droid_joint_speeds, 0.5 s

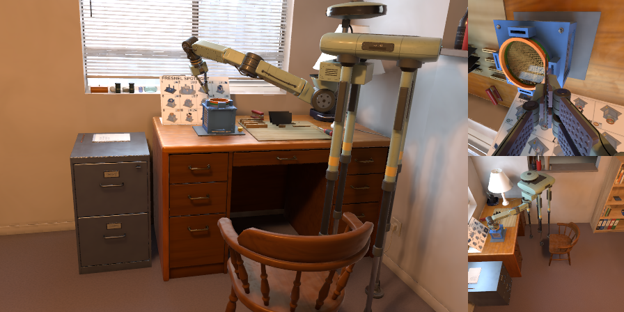R joints -27 114 107 40 37 101 -149, 857 -8 244, -14 -39 -91, 69 62 -37, 1. Torso joints 604. Base. Camera -252 1900 576, 41 -86 -31, -89 -45 5

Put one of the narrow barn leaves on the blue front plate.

[-0.02, -0.01, 0.00, 0.05, 0.00, -0.04, 0.00, 1.00, 0.000, 0.000, 0.000, 0.000]
